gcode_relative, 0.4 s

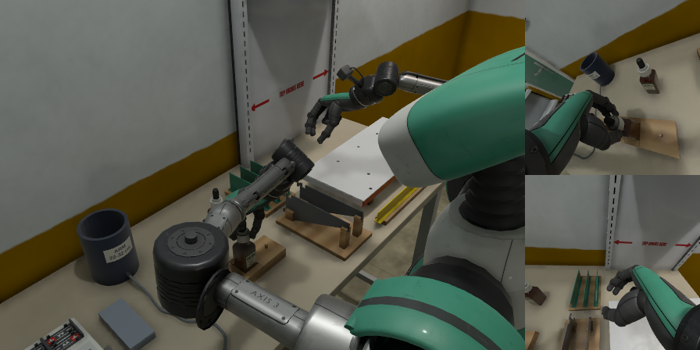R 505 -375 208, 24 44 -87, 88 -48 0, 30, tips 15 24 125, 24 69 125, 7 69 125, -10 40 66, -21 39 59. L 494 -54 121, 0 1 -100, -88 -47 0, 23, tips 15 -28 124, 24 -66 125, 6 -66 125, -10 -41 60, -22 -40 54. Base. Camera 13 514 767, 50 -66 -56, -81 -58 -3

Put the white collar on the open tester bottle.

T1 G91 G1 X0.0 Y0.0 Z0.0 A0.0 B0.0 C0.0 S30.4
T2 G91 G1 X0.9 Y-0.5 Z0.2 A-0.5 B0.0 C-41.1 S7.7
T2 M100 (ring) 0.4 -0.6 -2.4
T2 M100 (little) -0.3 -1.1 -0.9
